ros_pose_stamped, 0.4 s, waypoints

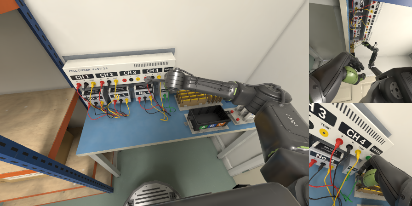R 559 -152 184, 21 -4 -98, 95 -22 22, 0, tips 15 37 124, 16 56 126, 7 41 71, -10 40 67, -22 39 60. L 70 212 48, -6 -75 66, -96 22 15, 10, tips 15 -34 125, 21 -59 126, 4 -59 126, -13 -60 122, -28 -62 109. Base. Head -9 49. Camera 89 -12 612, 66 -10 -75, -15 -99 0
right_pose: {position: {x: 0.5594, y: -0.1518, z: 0.1838}, orientation: {x: 0.779, y: 0.617, z: 0.071, w: 0.084}}
right_gripper: {position: 0.0000}
right_thumb: {thumb_x: 0.0154, thumb_y: 0.0374, thumb_z: 0.1241}
right_index: {index_x: 0.0160, index_y: 0.0564, index_z: 0.1255}
right_middle: {middle_x: 0.0068, middle_y: 0.0411, middle_z: 0.0709}
right_ring: {ring_x: -0.0097, ring_y: 0.0400, ring_z: 0.0666}
right_little: {little_x: -0.0216, little_y: 0.0393, little_z: 0.0599}
left_pose: {position: {x: 0.0695, y: 0.2122, z: 0.0477}, orientation: {x: 0.307, y: -0.272, z: 0.546, w: 0.731}}
left_gripper: {position: 0.0100}
left_thumb: {thumb_x: 0.0151, thumb_y: -0.0341, thumb_z: 0.1246}
left_index: {index_x: 0.0210, index_y: -0.0589, index_z: 0.1256}
left_middle: {middle_x: 0.0041, middle_y: -0.0593, middle_z: 0.1256}
left_ring: {ring_x: -0.0125, ring_y: -0.0603, ring_z: 0.1218}
left_little: {little_x: -0.0276, little_y: -0.0618, little_z: 0.1094}
base: {forward: 0.0000, left: 0.0000, turn_left: 0.000}
head: {pan: -0.149, tilt: 0.848}

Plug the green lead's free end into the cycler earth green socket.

right_pose: {position: {x: 0.5664, y: -0.1529, z: 0.1856}, orientation: {x: 0.777, y: 0.622, z: 0.061, w: 0.074}}
right_gripper: {position: 0.0016}
right_thumb: {thumb_x: 0.0154, thumb_y: 0.0373, thumb_z: 0.1242}
right_index: {index_x: 0.0165, index_y: 0.0561, index_z: 0.1256}
right_middle: {middle_x: 0.0049, middle_y: 0.0518, middle_z: 0.0815}
right_ring: {ring_x: -0.0098, ring_y: 0.0400, ring_z: 0.0666}
right_little: {little_x: -0.0214, little_y: 0.0394, little_z: 0.0595}
left_pose: {position: {x: 0.0695, y: 0.2123, z: 0.0475}, orientation: {x: 0.307, y: -0.272, z: 0.546, w: 0.731}}
left_gripper: {position: 0.0098}
left_thumb: {thumb_x: 0.0152, thumb_y: -0.0342, thumb_z: 0.1246}
left_middle: {middle_x: 0.0041, middle_y: -0.0593, middle_z: 0.1257}
left_ring: {ring_x: -0.0125, ring_y: -0.0602, ring_z: 0.1219}
left_little: {little_x: -0.0275, little_y: -0.0614, little_z: 0.1094}
